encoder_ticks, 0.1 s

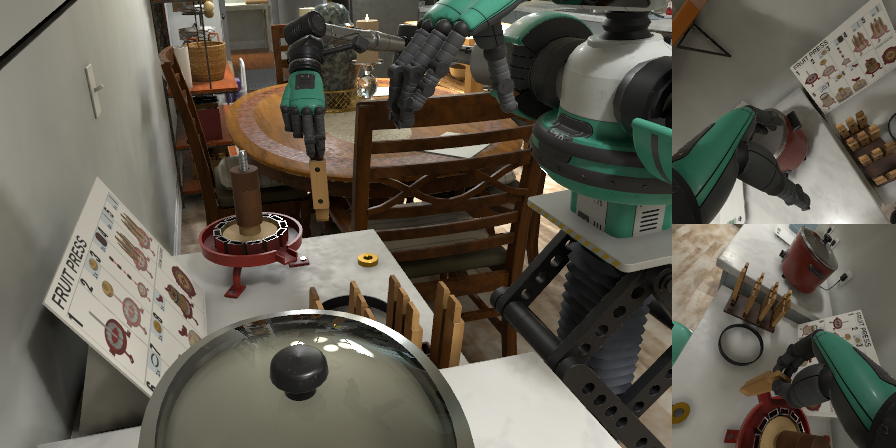R joints 96 66 -80 100 117 -74 -41, 463 -209 281, -1 0 -100, 25 97 -1, 5, tips 15 36 124, 23 56 125, 6 55 125, -10 43 56, -22 42 50. L joints 124 69 -77 117 91 -98 47, 407 251 454, 0 0 -100, -100 0 0, 96, tips 15 12 123, 21 -106 124, 4 -106 125, -13 -107 122, -28 -104 102. Torso joints 315. Base. Camera 649 781 591, -20 -89 -42, -97 23 -3
3139,2793,1135,3190,3383,1209,1585,5,15,36,124,23,56,125,6,55,125,-10,43,56,-22,42,50,3459,2839,1175,3376,3088,938,2584,96,15,12,123,21,-106,124,4,-106,125,-13,-107,122,-28,-104,102,315,0,0,2048

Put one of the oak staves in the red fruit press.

3145,2852,1134,3200,3305,1257,1726,0,16,55,117,22,47,122,5,46,121,-11,42,56,-21,42,51,3460,2839,1175,3376,3088,938,2584,96,15,12,123,21,-106,124,4,-106,125,-13,-107,122,-28,-104,102,315,0,0,2048
